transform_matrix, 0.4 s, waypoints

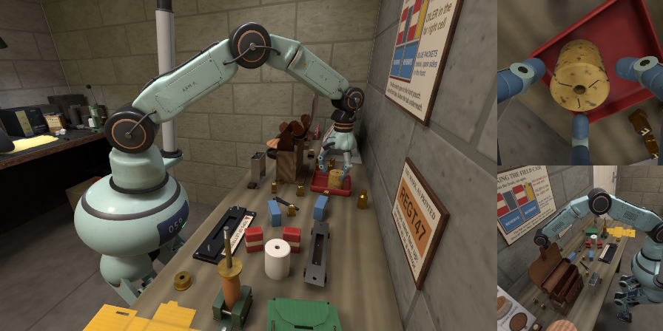R 515 328 78, 0 0 -100, -44 90 0, 69, tips 0 -42 146, 37 21 147, -36 21 146. Base. Camera 482 -467 430, -33 86 -40, 94 35 -3
matrix: -0.896 -0.444 0.000 0.515 -0.444 0.896 0.001 0.328 -0.001 0.001 -1.000 0.078; gripper: 0.069; thumb: 0.000 -0.042 0.146; index: 0.037 0.021 0.147; middle: -0.036 0.021 0.146
base: 0.000 0.000 0.000

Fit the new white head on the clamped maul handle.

matrix: -0.896 -0.444 0.001 0.514 -0.444 0.896 0.001 0.312 -0.001 0.001 -1.000 0.140; index: 0.037 0.022 0.147; middle: -0.037 0.021 0.146
